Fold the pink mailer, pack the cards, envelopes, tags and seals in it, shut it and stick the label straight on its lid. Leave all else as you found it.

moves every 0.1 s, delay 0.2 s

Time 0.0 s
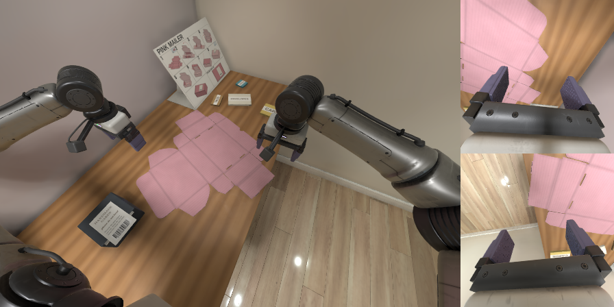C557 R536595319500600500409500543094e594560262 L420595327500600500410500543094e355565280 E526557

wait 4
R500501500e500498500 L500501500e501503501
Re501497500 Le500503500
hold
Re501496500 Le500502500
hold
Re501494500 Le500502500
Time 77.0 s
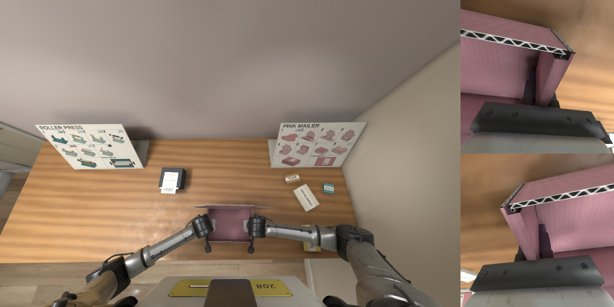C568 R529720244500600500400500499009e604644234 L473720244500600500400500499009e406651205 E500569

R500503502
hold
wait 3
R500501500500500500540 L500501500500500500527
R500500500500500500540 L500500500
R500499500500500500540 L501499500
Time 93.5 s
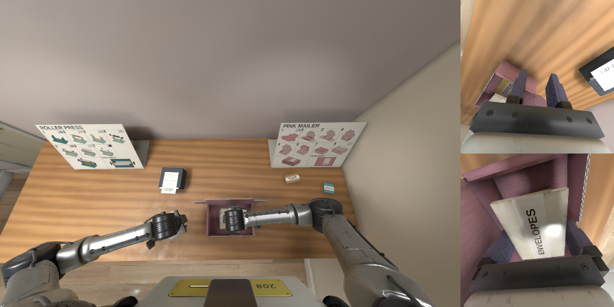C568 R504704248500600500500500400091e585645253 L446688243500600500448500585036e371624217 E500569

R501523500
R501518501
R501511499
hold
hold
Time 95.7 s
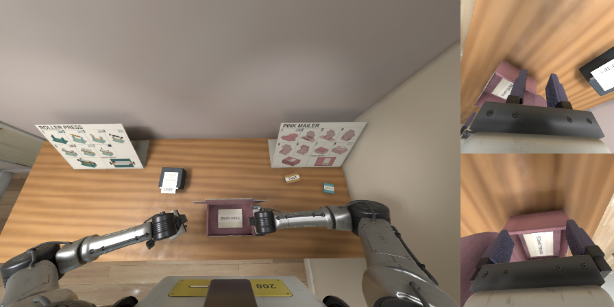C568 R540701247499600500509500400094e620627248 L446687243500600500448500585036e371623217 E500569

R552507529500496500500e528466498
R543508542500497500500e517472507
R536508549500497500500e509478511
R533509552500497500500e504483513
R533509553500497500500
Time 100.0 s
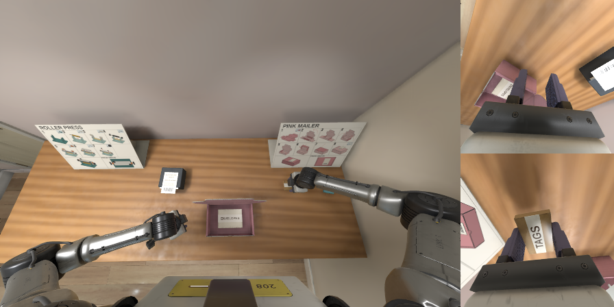C568 R581707284500600500493500400049e634607251 L446688243500600500448500585036e371624217 E500569

R466494448499525500500
R465494447499525500500
R465493449500525500500e492521485
R458493457500526500500
R449494469500526500500
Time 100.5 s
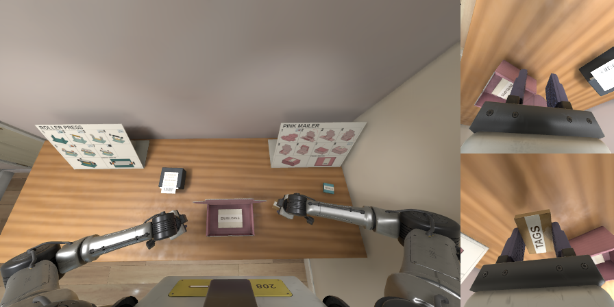C568 R564703256500600500450500413049e633616241 L446688243500600500448500585036e371624217 E500569

R442495482500525500500
R438497492500525500500
R438498499500525501500e450539504
R437498501500525501500
R437498502500524500500
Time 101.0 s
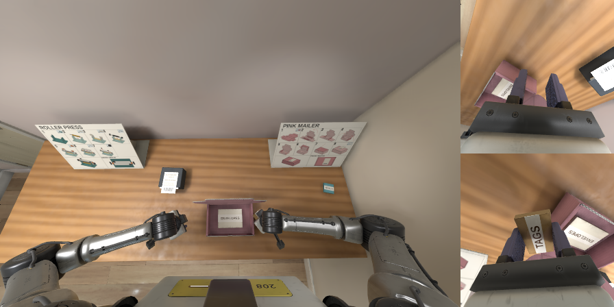C568 R534701247500600500417500445049e613637239 L446688243500600500448500585036e371624217 E500569

R437498502500524500500
R436499502500525500500
R439503501500524500500e439521493
R452517501500518500500
R469531501500512500500
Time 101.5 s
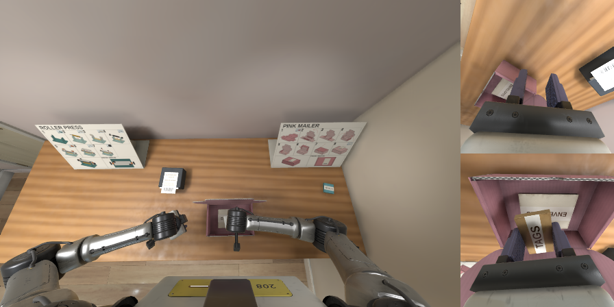C568 R501701247500600500401500486049e582652236 L446688243500600500448500585036e371624217 E500569

R486535500
R496530500
R501523501501500501500
R502518500
R501510499
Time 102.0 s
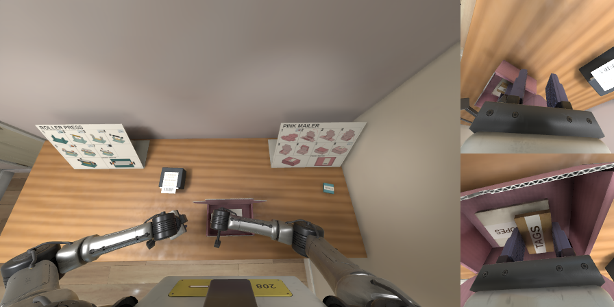C568 R492716248500600500400500498049e571655233 L446688243500600500448500585036e371624217 E500569

hold
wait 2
R501500500500500500525
hold
R500500500
hold
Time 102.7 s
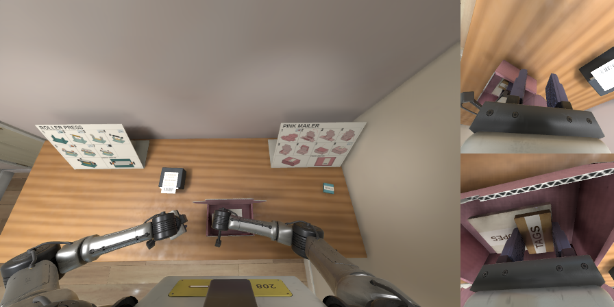C568 R493718248500600500400500498049e571655232 L446688243500600500448500585036e371624217 E500569

hold
hold
hold
hold
R500498500
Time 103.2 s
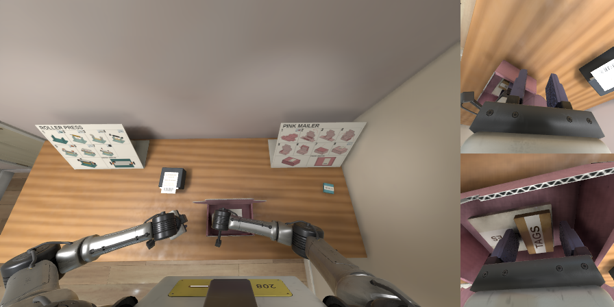C568 R492718248500600500400500498074e571655232 L446688243500600500448500585036e371624217 E500569

R500489500
R501478500e505498506
R503463500e508497508
R509455501e513497507
R527465500500501500500e529495502
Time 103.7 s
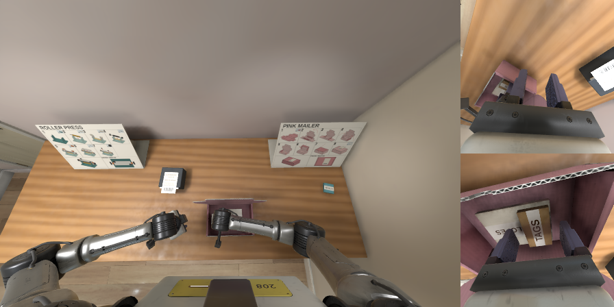C568 R493712247500600500400500498074e572655233 L446688243500600500448500585036e371624217 E500569

R548482499499502500500e546491496
R561495498499502499500e557486491
R563501498500502499500e558481488
R562504498500503500500e558477487
R562504499500503500500e556473487
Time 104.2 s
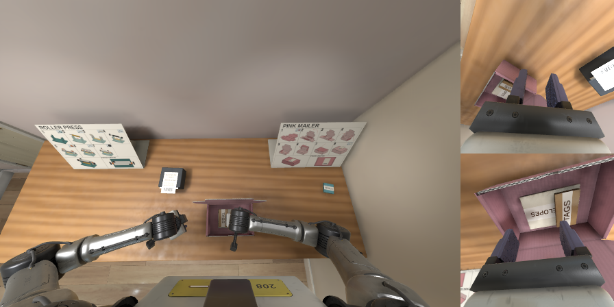C568 R516700247500600500400500500074e596649232 L446688243500600500448500585036e371623217 E500569

R563503499500502500500e554469487
R562503500500502500500e551466488
R561504503500503500500e546464489
R561505507e541462491
R559506513500502500500e535462495
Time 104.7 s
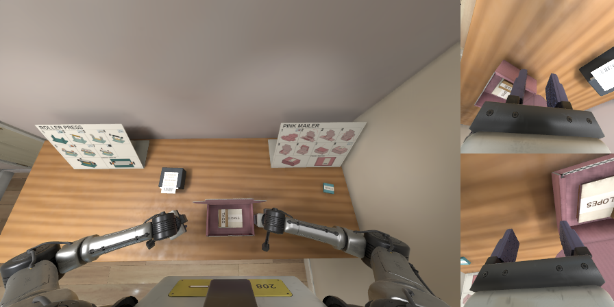C568 R549701247500600500400500505074e624632225 L446688243500600500448500585036e371623217 E500569

R558506520500503500500
R556506524
R556506525500502499500
R555506525500502499500
R556506526500503500500
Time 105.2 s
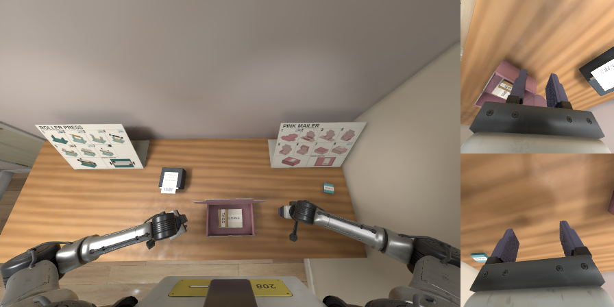C568 R579705258500600500400500509074e639614224 L446688243500600500448500585036e371624217 E500569

R556506527500503500500
R556506526500503500500
R555505526
R556505525500502500500
R556505526500502499500
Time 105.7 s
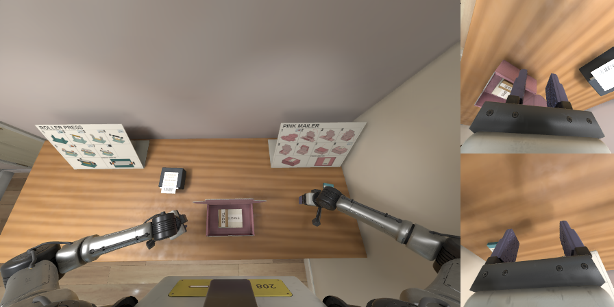C568 R606708270500600499401500514074e644606225 L446688243500600500448500585036e371624217 E500569

R555506526500503499500
R550506524e497501511
R546505521501502500500
R537503517
R527503512500501500500
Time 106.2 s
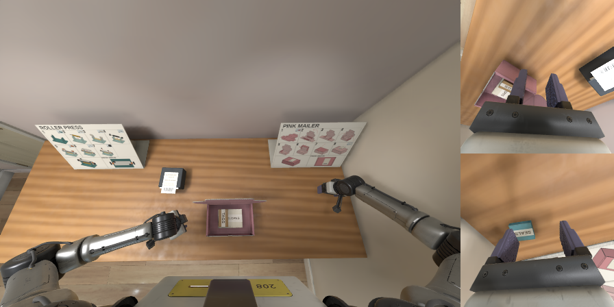C568 R636711285500600500402500518074e643604230 L446688243500600500448500585036e371624217 E500569

R514502507
hold
hold
hold
hold
